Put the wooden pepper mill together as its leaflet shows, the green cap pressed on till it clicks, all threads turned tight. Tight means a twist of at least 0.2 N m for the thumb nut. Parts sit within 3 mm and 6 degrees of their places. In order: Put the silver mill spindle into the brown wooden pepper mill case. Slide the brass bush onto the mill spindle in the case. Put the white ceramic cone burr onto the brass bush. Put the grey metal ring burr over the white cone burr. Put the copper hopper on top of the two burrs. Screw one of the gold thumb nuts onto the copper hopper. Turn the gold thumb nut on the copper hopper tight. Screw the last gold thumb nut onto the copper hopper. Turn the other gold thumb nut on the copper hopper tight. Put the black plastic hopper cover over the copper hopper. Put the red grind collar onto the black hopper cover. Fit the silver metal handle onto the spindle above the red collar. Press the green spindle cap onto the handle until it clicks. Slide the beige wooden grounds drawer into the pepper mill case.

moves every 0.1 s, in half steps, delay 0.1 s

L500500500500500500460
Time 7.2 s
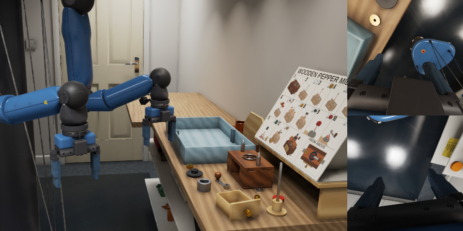C513 R438600482500600500583500556094e367555515 L491600572500600500417500444094e418566593

L496498482497506499460
L490494453495518497460
L485490425494528496500
L483488405492536496460
L480486395491540497470
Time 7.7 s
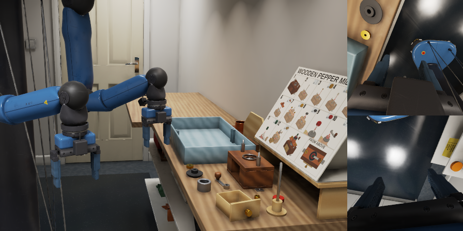C513 R438600483500600500583500556094e367555515 L488598559502600497409500458058e418566593

R500500500500500500460 L479486389489540497500
R489496493499504498460 L478488389487540498500
R472490480497508497464 L478486389487542500500
R453486467494512496500 L477486387487542500500
R439484457492516496500 L475484388487542500500
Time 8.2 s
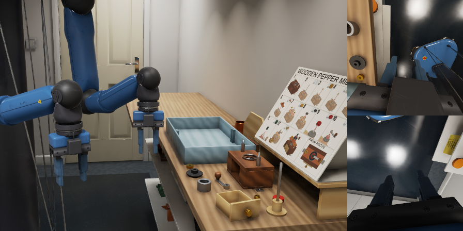C513 R434599479502600498585500552045e365556515 L482595529500599486400500496036e425566587

R430482450491520497500 L476484390488542502500
R427478445488522496500 L476486390488542502500
R427478445488520496500 L475486388487542504500
R430482450491518497500 L475484388487540504500
R442484458493516498500 L477484394489542504500
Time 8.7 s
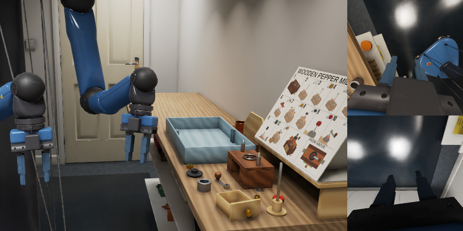C513 R415593465505599488593500536044e352561516 L475591498491597477407500536036e434562573

R452486465493514498500 L477486400489544506500
R469492477494510500500 L476486411488544508500
L474486429488544508500
L464484443490540508500
L450478451494534506500
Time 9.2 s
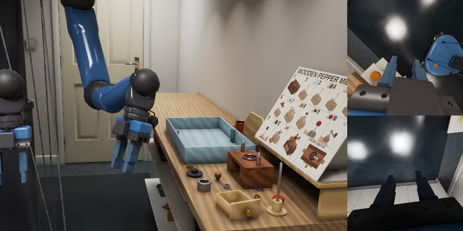C513 R406591459505598483596500527044e347562517 L468588474475593475429499570036e441554555

L444478464495526504500
L446480478495520504500
L463486491497514503500
L485492499
L498498501
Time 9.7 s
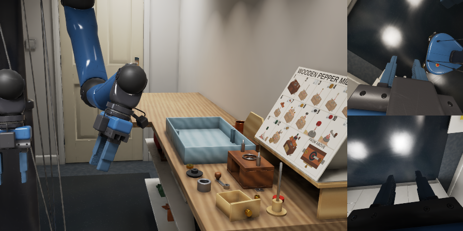C513 R406591459505598483596500527044e347562517 L455583467467592478445500583036e440551549

hold
hold
hold
hold
B501502505
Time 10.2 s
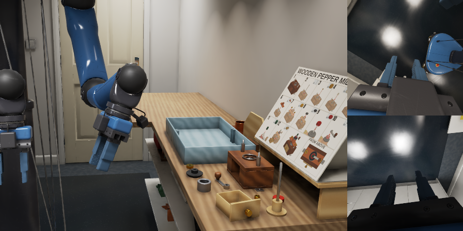C513 R406591459504598483596500527044e347562517 L456583467466592478444500583036e440551549

B504505513
B507508521
B509510529
B510513538
B513517545
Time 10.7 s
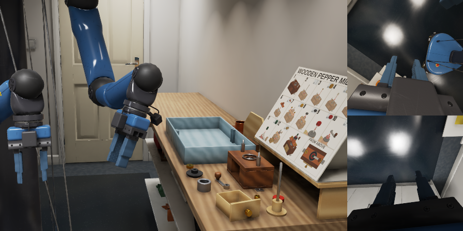C513 R420591462506598484594500534044e355562516 L469583474469592475438500579036e446551553

R501498502 B515520552
B516521558
B517523564
B519525569
B520527573
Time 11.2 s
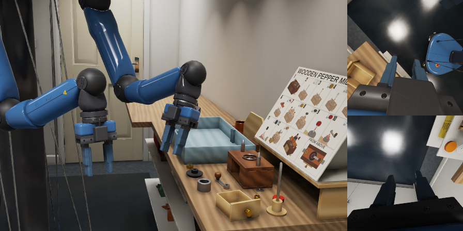C513 R460591478509598485584500554044e382562516 L504583501475592469422500563036e463551572

B520529576
B521530578
B522529580
B522530581
B521530580
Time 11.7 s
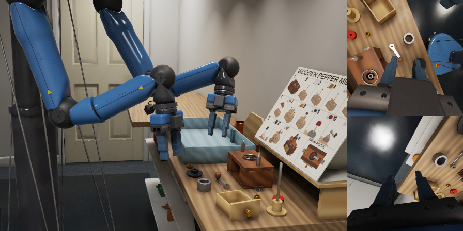C513 R506591513513598489564500577044e420562526 L542583548485592463407500537036e481551603

B521529578
B521528577
B520527573
B519526569
B518524565
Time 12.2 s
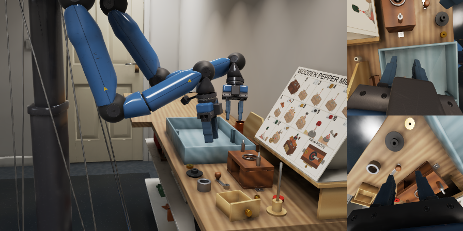C513 R539591559516599493539500592044e453562547 L563583603496591460400500508036e489551638

B516522559
B514519553
B513516547
B511514539
B509511531
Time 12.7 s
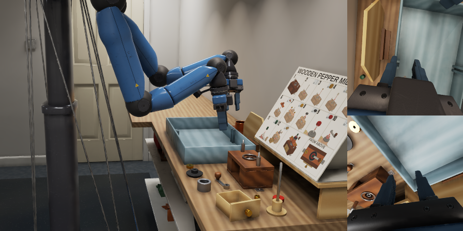C513 R553591597517598496519501598044e473562568 L567583645505591460401500487036e487551665

B507508523
B504505515
hold
hold
hold
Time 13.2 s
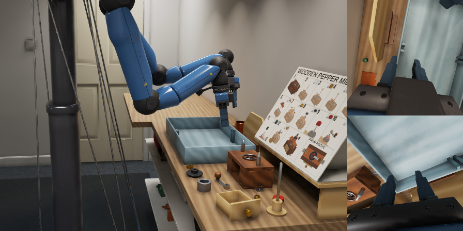C513 R555591608517598497513501599044e479562576 L567583657507591460402500481036e485551674

hold
hold
hold
hold
hold
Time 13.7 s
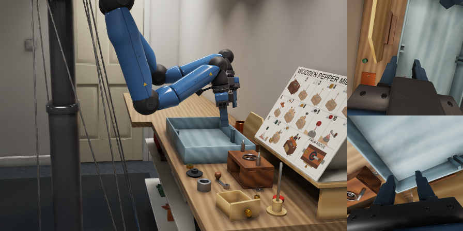C513 R555591608517598498513500599044e478562576 L567583657507592460402500481036e485551674

hold
R506496466499502498528
R513492432499506498500
R519488407501508496500
R523486393500508494500
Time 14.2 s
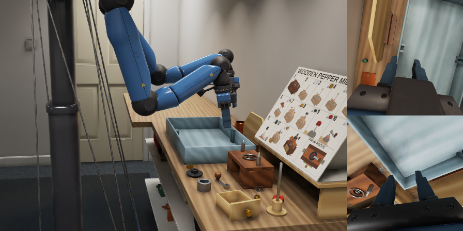C513 R557590598518598497516500599046e478563574 L567583657508592460402500481036e485551674

R523486387499508496500
R522486385499510496500
R524484382498510494500
R524486382496510495500
R524486384496510495500
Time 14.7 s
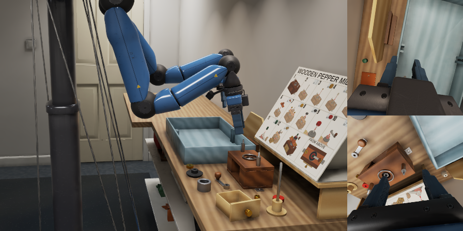C513 R564586566523597495524499597072e478563566 L567583656508592460402500481036e485551674

R524486384498508494500
R524484382498508494500
R524484382496510495500
R524484384496510495500
R524486382496510495500
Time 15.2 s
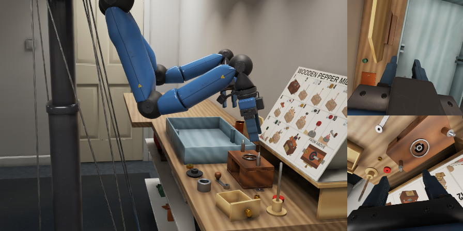C513 R570582534527596492532499595072e484561558 L567583656508592460402500481036e485551674

R524486382496510495500
R524488384498512494500
R524496389498510494500
R521506394497508497500
R517514412497506497500
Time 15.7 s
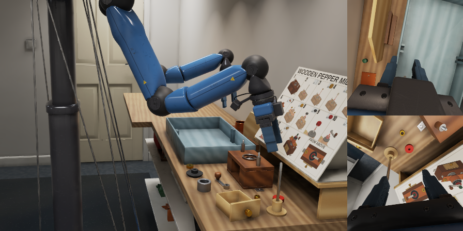C513 R577580502530595487541499591072e493556545 L567583656508592460402500481036e485551674

R514522434497504497500
R508538461
R505552484499502498500
R503558495
R500550500
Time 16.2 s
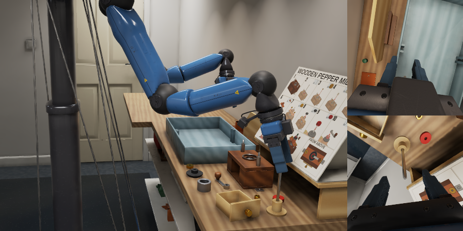C513 R579591489531594486544499590072e495553539 L567583656508592460402500481036e485551674

R499530503
hold
hold
R500498500
R500500500500500500472
R500510500
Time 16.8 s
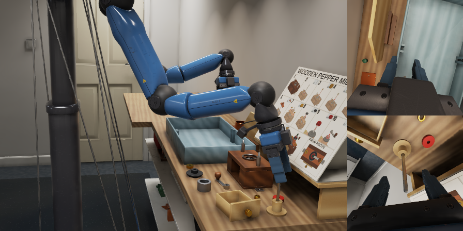C513 R579596489531594485544500590072e494554540 L567583656507592460402500481036e485551674

R498522501
R497526503
R498524501
R498514501
hold
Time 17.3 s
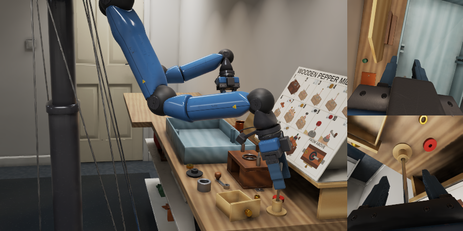C513 R579601489531594485544500590072e493554540 L567583656507592460402500481036e485551674

hold
R500498500498500501460
R500498500500500500460
R500500500500500500470
hold
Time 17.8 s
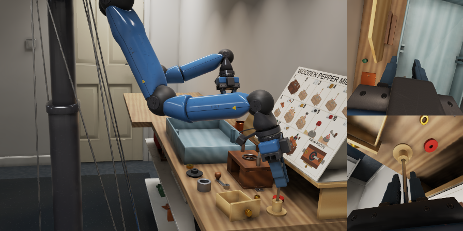C513 R579602489531594485544500590016e493554540 L567583656507592460402500481036e485551674

hold
hold
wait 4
R500478500
R500456500
R500442500
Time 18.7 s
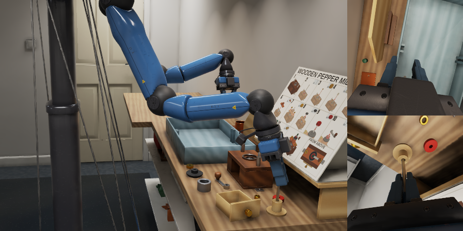C513 R579600489531594485544500590010e493554540 L567583656507592460402500481036e485551674

R499440503
R495448510
R491458522501498502500
R482472540501492502500
R475482559500486500500
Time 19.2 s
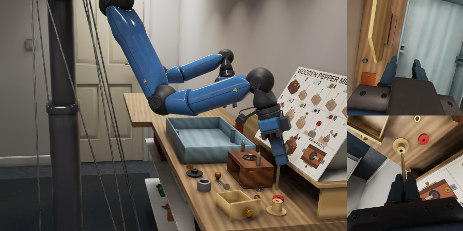C513 R578586492531594485543500590010e494554540 L567583656507592460402500481036e485551674

R467486579500484500500
R461486591500482500500
R464486599502478499500
R470488605502474499500
R483492607500476500500
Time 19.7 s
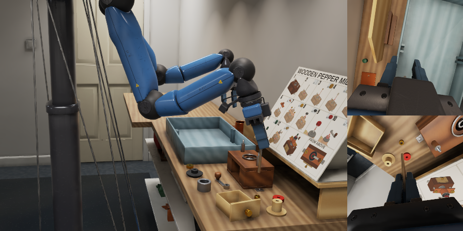C513 R569581514533594490528500596010e484560550 L567583656507592460402500481036e485551674

R498494608501482502500
R513498601503486501500
R522502592502488499500
R524504572500492500500
R522502552500494500500
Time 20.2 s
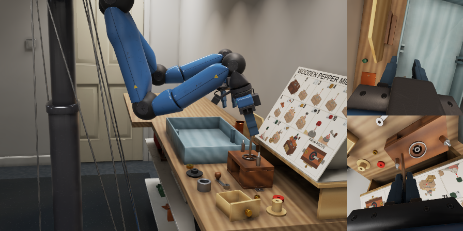C513 R569580542534594496512500599010e480563559 L567583656507592460402500481036e485551674

R513500525
R504498507502498499500
hold
hold
hold
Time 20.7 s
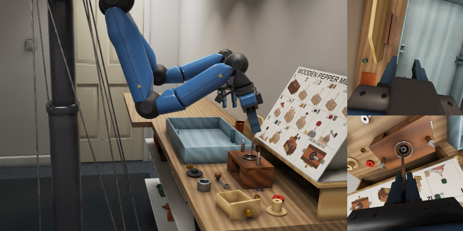C513 R572581549534594497509500600010e482562560 L567583656507592460402500481036e485551674

R499504503
R497508503
R496508506
R496508506501500497500
R496508506
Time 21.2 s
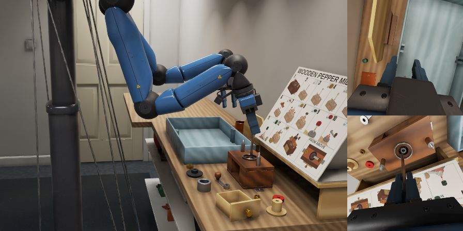C513 R572582550534594497509500600010e481562561 L567583657507592460402500481036e485551674

R495510504
R499510503
R500510500
R500510500
R500510500
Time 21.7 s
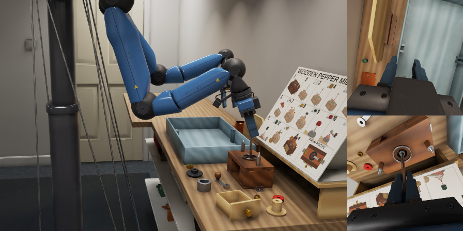C513 R571585550535594498509499600010e479563561 L567583656507592460402500481036e485551674

R498510501
R498510501
R500510500
R500510500
R497510499
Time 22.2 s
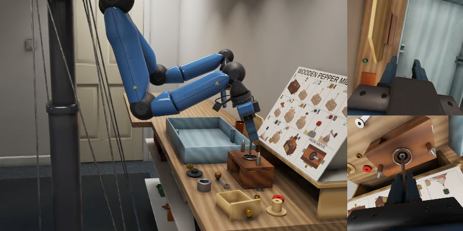C513 R572588550535594498509499600010e478563561 L567583656507592460402500481036e485551674

R497506499
R500504500
hold
R500500500
hold
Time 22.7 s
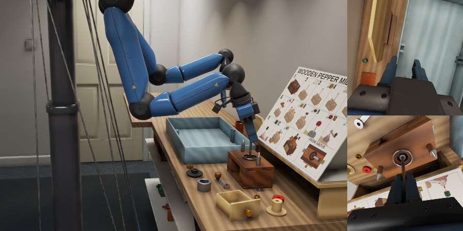C513 R571589550535593498508499600010e477564561 L566583657508592460402500481036e485551674

hold
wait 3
R500500500500500500526
hold
hold
hold
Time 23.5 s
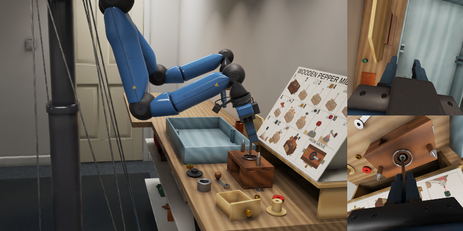C513 R571589550535594498509499600010e477564561 L567583656507592460402500481036e485551674

hold
hold
R494494500
R477482501
R463476502501502502518
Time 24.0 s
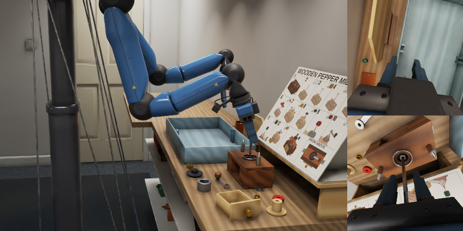C513 R570588550535594498509499600036e477564561 L567583656507592460402500481036e485551674

R452480501501508504500
R446490495501516508500
R439504489503524514500
R443514481503530516500
R459518474505532515500
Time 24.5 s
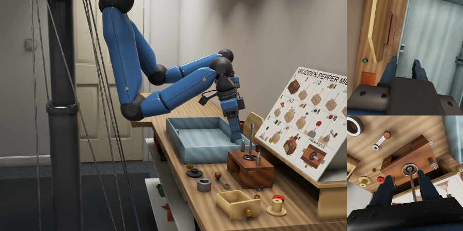C513 R556586549528596495523499597054e470565562 L566583657508592460402500481036e485551674

R476518466507536515500
R490518459511544515500
R499520454515552514500
R503524446518556511500
R506526441520558510500
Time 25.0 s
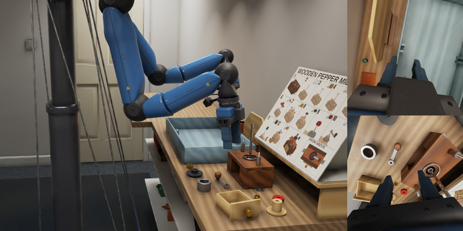C513 R552591538512599497561494579054e472565560 L567583657508592460402500481036e485551674

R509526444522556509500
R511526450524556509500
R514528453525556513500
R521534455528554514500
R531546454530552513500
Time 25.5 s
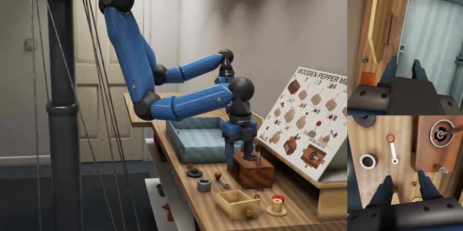C513 R555600524505599516594490533054e482561551 L566583656508592460402500481036e485551674

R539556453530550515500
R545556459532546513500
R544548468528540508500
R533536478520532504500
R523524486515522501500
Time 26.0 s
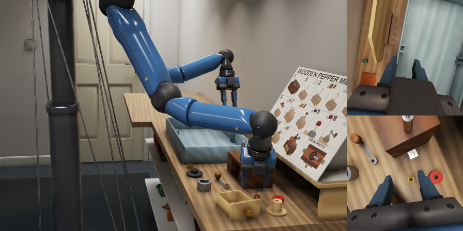C513 R566614513506590542599499488054e496551535 L567583656507592460402500481036e485551674

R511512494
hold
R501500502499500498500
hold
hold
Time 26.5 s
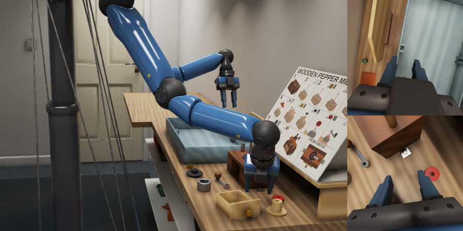C513 R568616512509588546598500481054e500547531 L567583657508592460402500481036e485551674

hold
R493498504500484500471
R484496510500466500500
R479494513500452500500
R475494515498442501500
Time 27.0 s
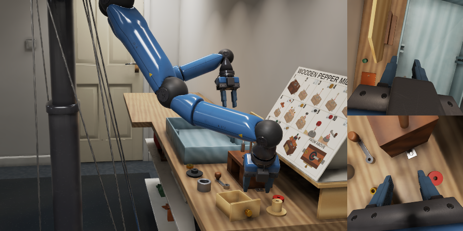C513 R566616513501588547600500498054e501546531 L567583656508592460402500481036e485551674

R475494513498438501500
R473494513501436502500
R474494511501436502500
R474494511500436500500
R474494511499436498500
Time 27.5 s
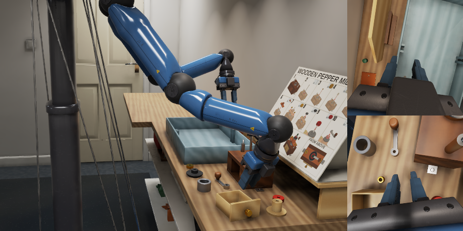C513 R559615516474588539583500555025e507543533 L567583656507592460402500481036e485551674

R476494510497436497500
R480494509494438494500
R481496506490440491500
R482498504490438489500
R486498503490438491500
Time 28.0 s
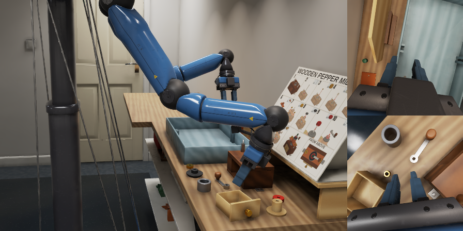C513 R553613519463592514537501593025e503549542 L567583656507592460402500481036e485551674

R487498500493438498500
R487498500496438506500
R487498500497438511500
R487496500501438515500
R487496500501436515500
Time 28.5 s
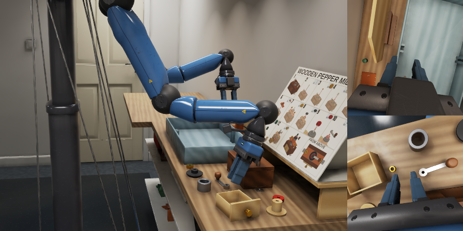C513 R549613519461591487478504597025e497555550 L567583656507592460402500481036e485551674

R489498499501436510500
R491498497501436508500
R492498496499438504500
R490500495501436502500
R489502493500436500500
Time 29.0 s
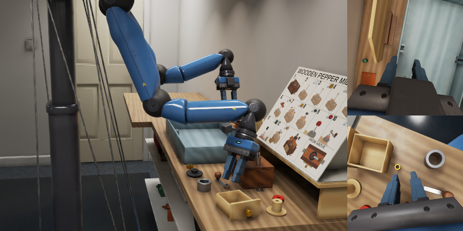C513 R547612518469588465425500566025e489559556 L567583656507592460402500481036e485551674

R492504488500436500500
R493506485500436500500
R494508481500436500500
R497510478500436500500
R499510473498438501500
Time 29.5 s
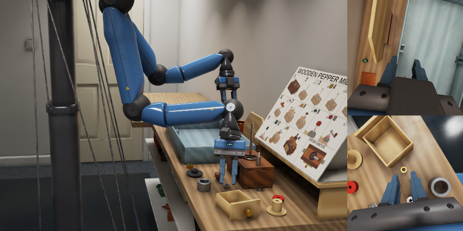C513 R545614514495588454401500510025e472565560 L567583656507592460402500481036e485551674

R501512472498442501500
R503510478500454500500
R502506487499470498500
R501502496499484498500
hold
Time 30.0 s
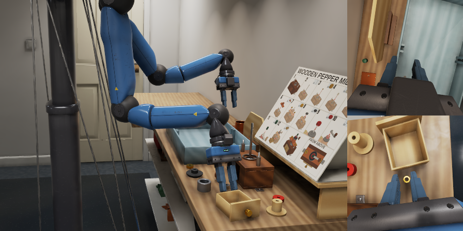C513 R545616509515588455405500468025e462566562 L567583656507592460402500481036e485551674

R500500500
hold
hold
R499508498
R499518498
R499522498
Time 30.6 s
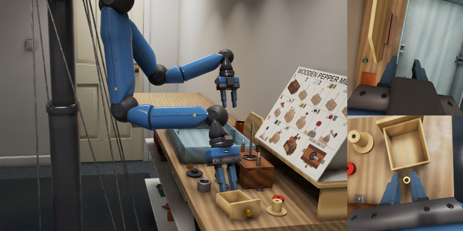C513 R545618508515588455405500467025e461566562 L567583656507592460402500481036e485551674

R497522497
R497512499
R498504501
hold
R500498500501500502475
hold
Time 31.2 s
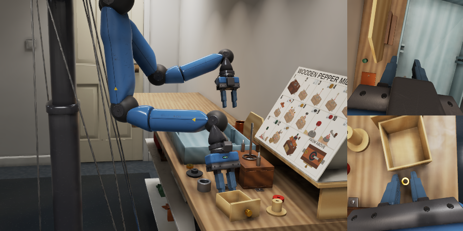C513 R545621508515588455405500467025e461566562 L567583656507592460402500481036e485551674

R500500500
hold
hold
hold
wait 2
R501478502
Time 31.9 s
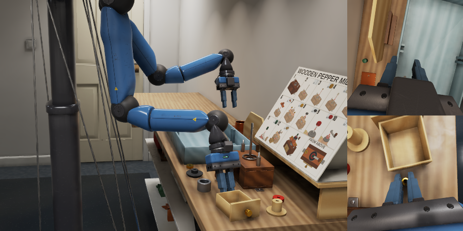C513 R545621508515588456405499467015e462566562 L567583656507592460402500481036e485551674

R500456506
R503446522500492500500
R506442538500484500500
R508432554500478500500
R512426568500474500500
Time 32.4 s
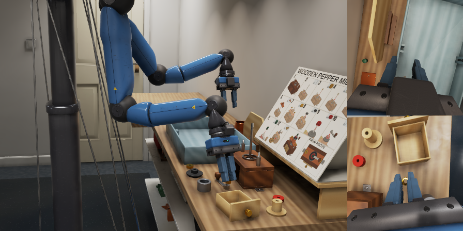C513 R546608514519588457408500460015e460566563 L567583656507592460402500481036e485551674

R512424574500474500500
R513422576500472500500
R514422573501470502500
R516424573503470501500
R527430567502472499500
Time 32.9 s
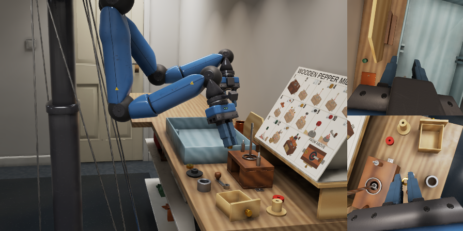C513 R550587535529588463423499437015e459566564 L567583656507592460402500481036e485551674

R541438558500474500500
R553448550501476502500
R561456543500480500500
R555466532500484500500
R541476522500486500500
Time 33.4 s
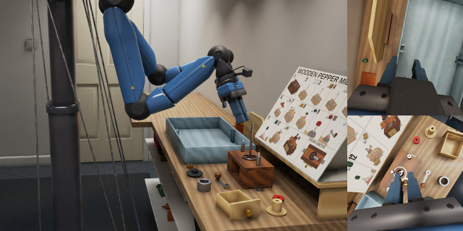C513 R563572549537588470439499421015e473565565 L567583656507592460402500481036e485551674

R521486512
hold
hold
hold
hold
